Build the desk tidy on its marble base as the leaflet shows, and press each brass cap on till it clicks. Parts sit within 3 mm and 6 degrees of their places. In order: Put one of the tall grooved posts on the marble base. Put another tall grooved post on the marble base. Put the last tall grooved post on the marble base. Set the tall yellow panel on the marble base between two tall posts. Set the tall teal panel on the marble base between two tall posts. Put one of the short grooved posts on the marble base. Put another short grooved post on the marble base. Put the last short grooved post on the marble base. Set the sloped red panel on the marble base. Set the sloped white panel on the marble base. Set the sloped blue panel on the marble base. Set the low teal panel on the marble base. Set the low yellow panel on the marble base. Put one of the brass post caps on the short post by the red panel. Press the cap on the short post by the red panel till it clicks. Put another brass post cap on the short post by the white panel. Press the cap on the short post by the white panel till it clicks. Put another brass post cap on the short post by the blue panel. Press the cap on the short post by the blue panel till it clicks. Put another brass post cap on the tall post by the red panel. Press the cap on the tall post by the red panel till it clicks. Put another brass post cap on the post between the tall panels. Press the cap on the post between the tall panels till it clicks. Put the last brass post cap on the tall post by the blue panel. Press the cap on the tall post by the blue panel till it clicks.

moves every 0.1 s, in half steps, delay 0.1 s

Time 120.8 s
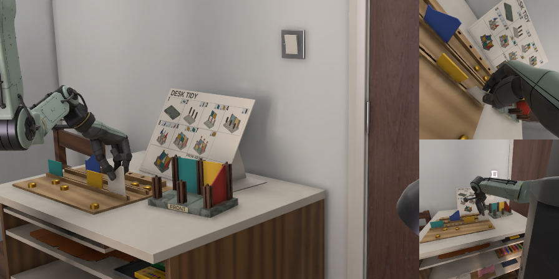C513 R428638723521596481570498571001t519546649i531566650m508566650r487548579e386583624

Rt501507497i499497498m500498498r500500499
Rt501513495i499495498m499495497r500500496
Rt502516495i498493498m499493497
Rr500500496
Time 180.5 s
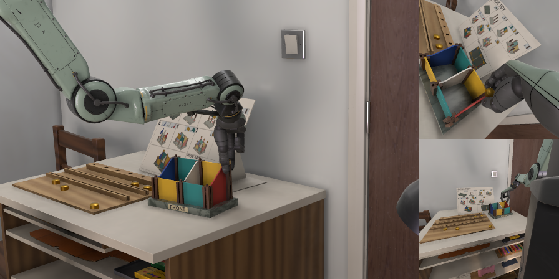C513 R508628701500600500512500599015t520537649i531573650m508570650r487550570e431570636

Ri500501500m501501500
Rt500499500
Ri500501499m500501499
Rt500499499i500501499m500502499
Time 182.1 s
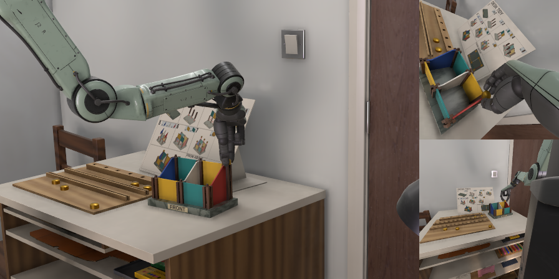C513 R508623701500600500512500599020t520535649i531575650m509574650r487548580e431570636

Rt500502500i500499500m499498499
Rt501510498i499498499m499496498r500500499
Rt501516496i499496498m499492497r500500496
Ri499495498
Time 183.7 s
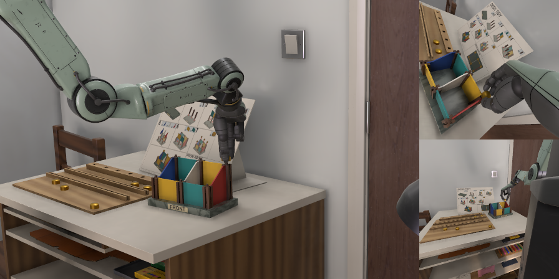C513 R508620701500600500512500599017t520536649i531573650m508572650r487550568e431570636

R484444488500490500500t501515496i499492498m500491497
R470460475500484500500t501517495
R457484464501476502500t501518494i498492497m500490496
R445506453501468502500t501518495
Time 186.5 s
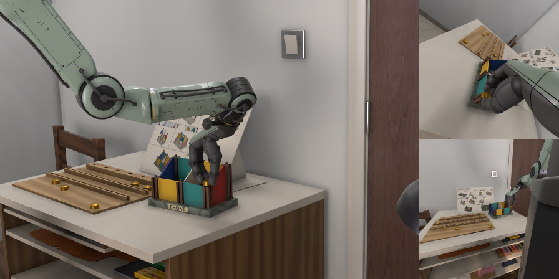C513 R495632683502600501438500578016t519536649i530572649m508571650r487551567e437568633

Rt500518494i499493498m500490495
hold
hold
R500502500
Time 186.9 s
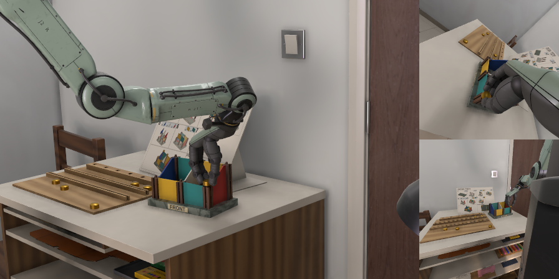C513 R495632683502600501438500578016t519536648i530572650m508571650r487551567e436568633

R500504500t500514497i499495499m499492497
Rt500505499i500498499m500497499
Rt500499500i500501500m500501500
hold
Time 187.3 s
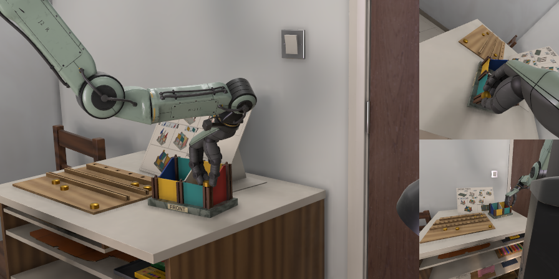C513 R495633683502600501438500578017t519536649i531572650m508571650r487551567e437567633

Ri500501500m500501500
Rt500500499i500501500
Rt500498500i500503500m500503500
Rt500497500
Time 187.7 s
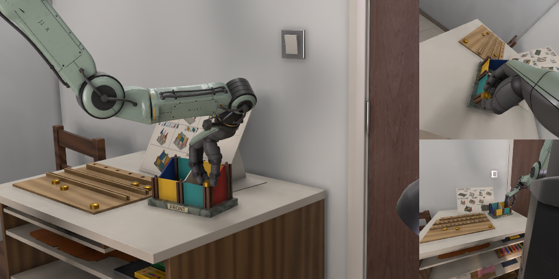C513 R495633683502600501438500578020t519534649i531574650m508573650r487551567e437567633

Rt500498500
Rt501500500i500501500m500503500r500498505
Rt501503500i500499500m500498499r500497513
R501492498t501505500i500497500
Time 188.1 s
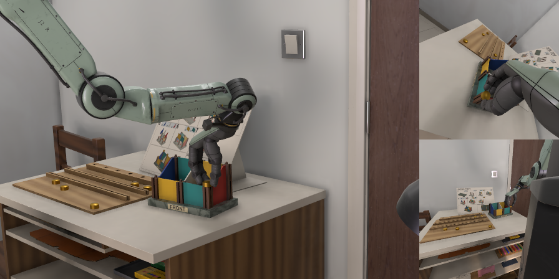C513 R495633683502600501438500578025t519532648i531577650m508576650r487551568e437567633

R503486495t500506500i500496500m500495500r500499507
R501488498i500496500m500495500
Rt500504500i500495500m500495500
R500500500t500504500i500496500
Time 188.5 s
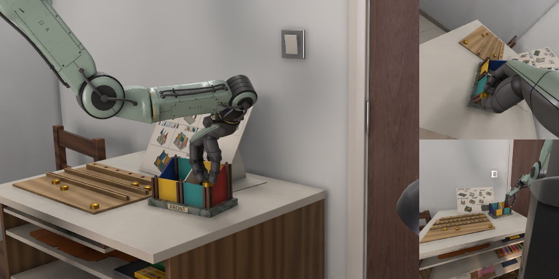C513 R495631682502600501438500578016t520538648i531573650m508572650r487548580e437568633

Ri500497500
Rt500504500
Rt500503499i500498499m500498499
Rt500506498i499497499m499496498r500500496
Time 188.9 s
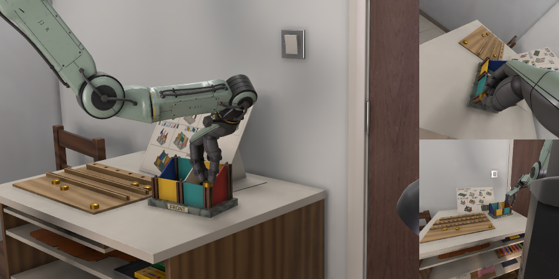C513 R495631682502600501438500578009t520541649i531569650m508570650r487548580e437567633

R500502500
R500510500
R500518500t500504499i500498500m500496499r500500497
R499526498t501505499m500495499r500500497
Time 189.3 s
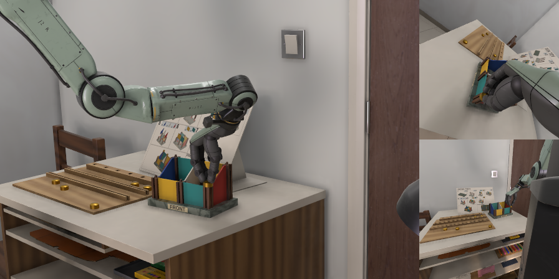C513 R495631683502600501438500578004t520544647i530567649m508569649r487548576e437567633

R499532498i500497499r500500497
R499540498t501506499m500494498r500501497
R499548498i499497499
Rt501507498i499496499m500493497r500501498
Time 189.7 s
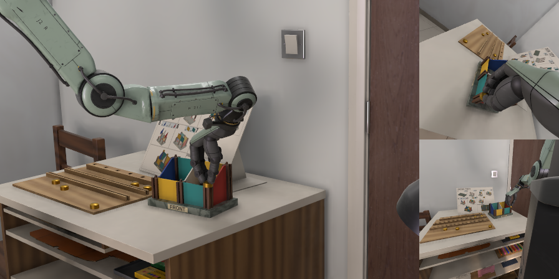C513 R496632683503600502438500578004t520545647i531567649m508569650r487549572e438567634

Rt501508498r500502499
Rt501509498i499495499r500501499
Rt501510497i499494498m500492496r500501499
hold
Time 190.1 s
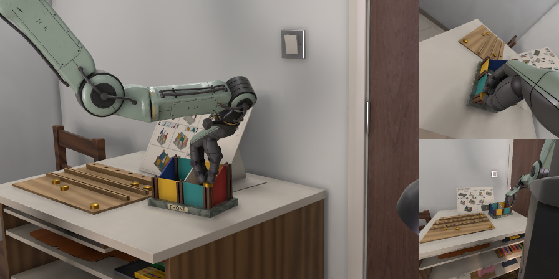C513 R496632683503600502437500578003t520545647i531567649m508569650r487550570e438567634

Rt501512496m499491496r500501498
R497544497
R499522496t501506498i499498499m499495497r500499501
R499498498t500500501i499502500m500499499r500498507
R498488501t500491502i500509501m501507500r500498509
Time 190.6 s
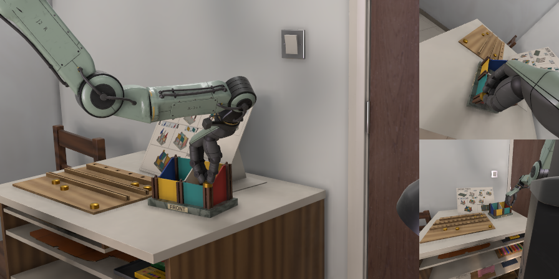C513 R495632683503600501438500578003t520546646i531567649m507569650r487551569e437567633

R495482504t500486502i501513501m501511500r500498508
R478476510t500485502i500512501m501512500r500499505
R463474523500498500500t500492501i500506500m500506500
R448480538500496500500t500498500
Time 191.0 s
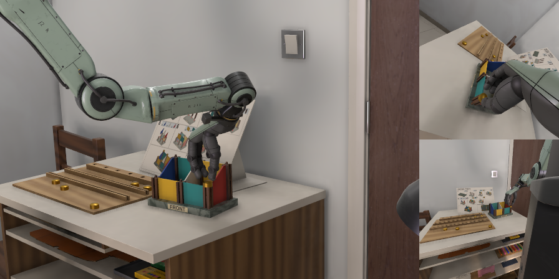C513 R494628684502600501438500578026t519534649i531579650m508579650r487548578e435569633

R433488550500494500500
R421494558501494502500
R413498560501494502500
R409500561501494502500
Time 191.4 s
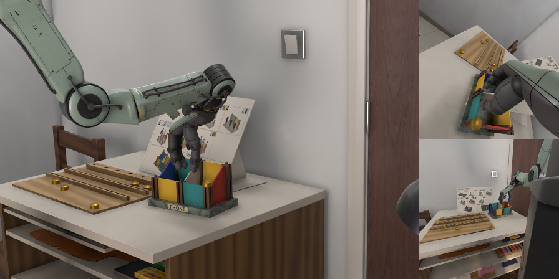C513 R479625694502600501435501576030t520532649i531581650m508581650r487548579e425573636

R412502563501494502500
R414502562501494502500
R414502562501494502500
R412500563
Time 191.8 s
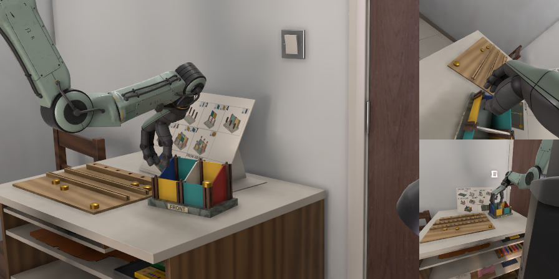C513 R460625707501600500431501573030t520532649i531581650m508581650r487548579e415576638

R412502563502496501500
R412504563502494501500
R414508562501494502500
R417512559500494500500
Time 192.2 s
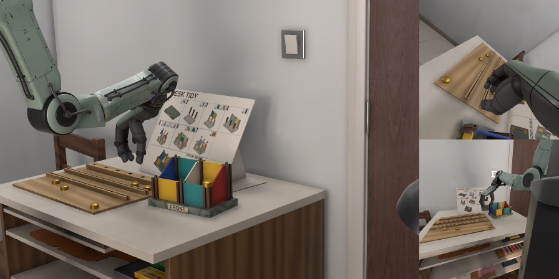C513 R440625721501600500428501570030t520532649i531581650m508581650r487548579e407578640

R420516556502494499500
R419520558502494501500
R416524561502494501500
R414526562501494502500
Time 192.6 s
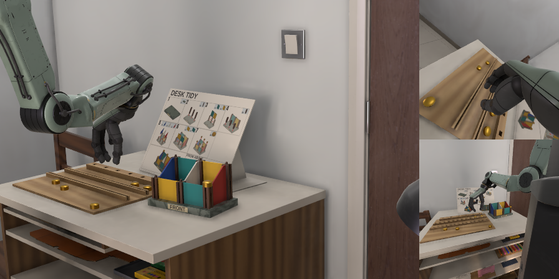C513 R422629734501600500425501566030t520532649i531581650m508581650r487548579e402578645

R416526561501494502500
R416526563502496501500
R414526562502496501500
R414524562502494501500
